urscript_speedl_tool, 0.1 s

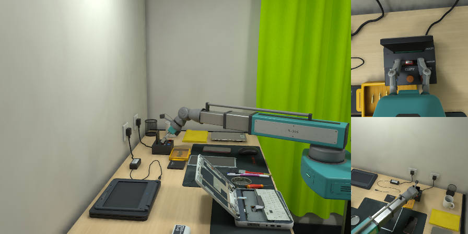R -66 535 1771, -62 78 9, 14 0 99, 34. Camera 602, 0 22 97, 100 0 0

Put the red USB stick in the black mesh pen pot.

speedl(in_tool([0.000, 0.000, 0.000, 0.00, 0.00, 0.00]), a=5)
rq_move(132)
